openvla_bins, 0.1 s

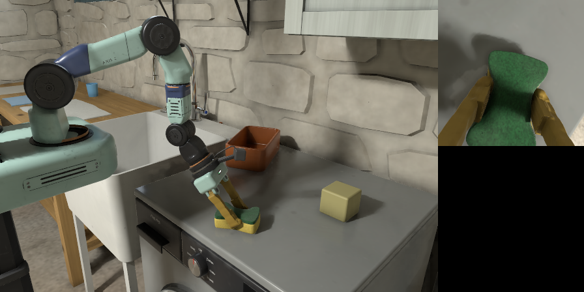R 41 154 777, 55 82 13, -32 35 -88, 41. Camera 447, -1 -93 -36

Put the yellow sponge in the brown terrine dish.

129 122 144 128 128 128 101
